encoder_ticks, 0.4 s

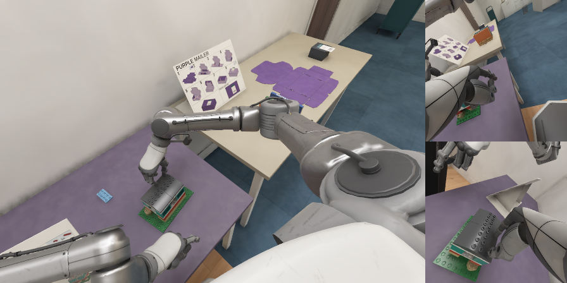R joints 49 40 -61 97 92 -66 -59, 551 -85 128, 1 0 -100, -38 92 -1, 17, tips 14 26 136, 16 72 137, 7 47 80, -11 44 71. L joints 50 35 -87 132 -157 62 -124, 273 -33 127, -8 -6 -99, -50 87 -2, 0, tips 27 -85 102, 31 -119 131, 5 -43 71, -11 -40 63. Torso joints 822. Base. Camera 121 -42 778, 55 -36 -75, -54 -84 0
2604,2507,1355,3155,3100,1298,1375,17,14,26,136,16,72,137,7,47,80,-11,44,71,2621,2442,1055,3547,256,2752,633,0,27,-85,102,31,-119,131,5,-43,71,-11,-40,63,822,0,0,2048

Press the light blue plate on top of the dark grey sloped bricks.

2620,2527,1373,3191,3118,1280,1404,9,16,33,134,17,68,135,7,47,80,-11,44,72,2620,2441,1054,3547,255,2752,633,0,27,-85,102,31,-119,131,5,-43,69,-11,-40,63,822,0,0,2048
